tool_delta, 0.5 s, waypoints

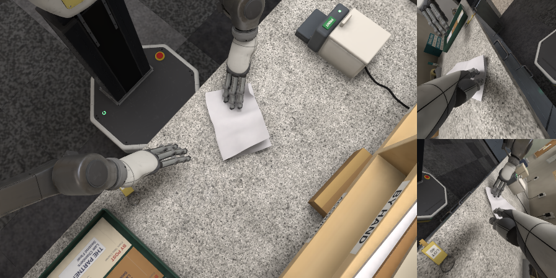R -155 843 92, 5 94 -34, 73 20 66, 39, tips 30 105 101, 29 155 104, 5 165 110, -19 156 105. L 109 935 423, 41 91 6, 41 -25 88, 39, tips 30 -105 101, 29 -154 105, 4 -166 110, -19 -156 105. Camera 953, -1 97 23, 100 1 0

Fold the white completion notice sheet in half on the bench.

R500500500500500500499t500500500i500499500m500500500r500500501 L486511508507495521499t500501500i500500500m500499500
